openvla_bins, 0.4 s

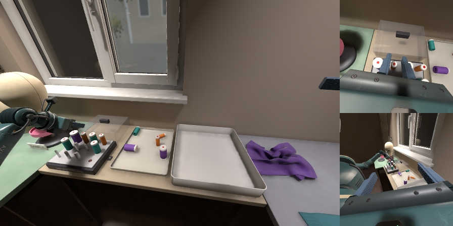R 251 -16 155, -87 -19 46, 48 -57 66, 110. L -455 59 564, 12 22 97, 98 16 -15, 28. Base. Camera 493, 0 -87 -50

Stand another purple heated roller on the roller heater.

128 128 128 128 128 128 255 157 121 120 110 150 177 107 128 128 128
